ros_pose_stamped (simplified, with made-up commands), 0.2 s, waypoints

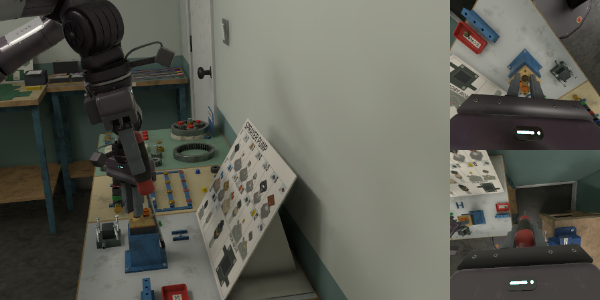R 483 -272 366, 21 0 -98, 7 -100 1, 29. L 445 40 141, 0 0 -100, -70 72 0, 20. Base. Camera 539 -1042 646, 10 94 -33, 99 -11 -3
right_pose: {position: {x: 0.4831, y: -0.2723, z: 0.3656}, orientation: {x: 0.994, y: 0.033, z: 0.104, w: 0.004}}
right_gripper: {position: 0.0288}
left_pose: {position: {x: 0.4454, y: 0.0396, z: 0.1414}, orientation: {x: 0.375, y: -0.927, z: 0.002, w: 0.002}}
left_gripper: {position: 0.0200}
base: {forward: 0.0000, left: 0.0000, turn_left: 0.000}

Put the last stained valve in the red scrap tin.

right_pose: {position: {x: 0.4832, y: -0.2721, z: 0.3659}, orientation: {x: 0.994, y: 0.033, z: 0.104, w: 0.004}}
right_gripper: {position: 0.0001}
left_pose: {position: {x: 0.4451, y: 0.0404, z: 0.1327}, orientation: {x: 0.375, y: -0.927, z: 0.002, w: -0.002}}
left_gripper: {position: 0.0120}
base: {forward: 0.0000, left: 0.0001, turn_left: 0.000}
